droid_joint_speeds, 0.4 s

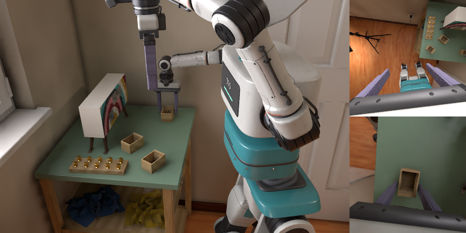R joints -31 69 26 82 73 -81 -93, 288 -640 794, 0 0 -100, 97 -25 0, 70. L joints 152 9 -114 75 -29 99 -123, 372 28 1275, 0 0 -100, 0 -100 0, 128. Torso joints 378. Base. Camera 386 891 1630, -7 -87 -49, -99 10 -4

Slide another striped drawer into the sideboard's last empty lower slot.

[0.03, 0.02, -0.04, -0.02, 0.02, 0.00, 0.00, 0.63, 0.00, 0.00, 0.00, 0.00, 0.00, 0.00, 0.00, 0.00, 0.000, 0.000, 0.000, 0.000]
